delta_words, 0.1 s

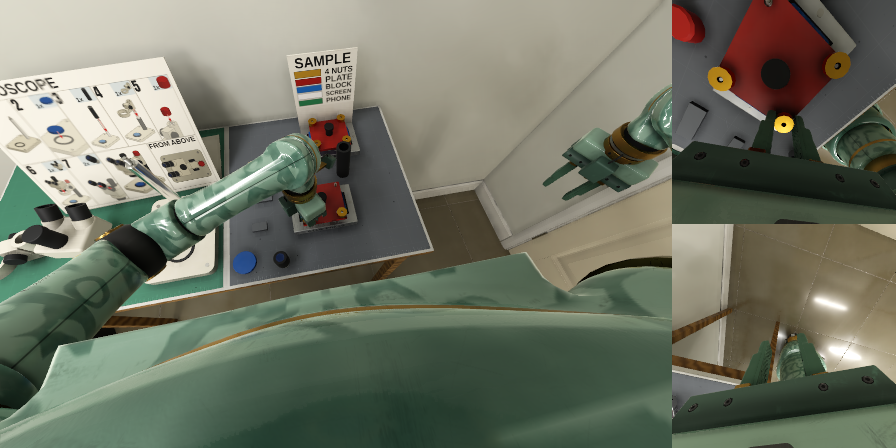R 497 436 280, 0 100 2, 65 1 -76, 37. L -71 513 244, 0 100 -1, 59 -1 -81, 24. Base. Camera 575, 0 92 40, 100 0 0

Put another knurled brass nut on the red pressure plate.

R right 0 L left 1 down 1 cw 27 close 24 B500500500
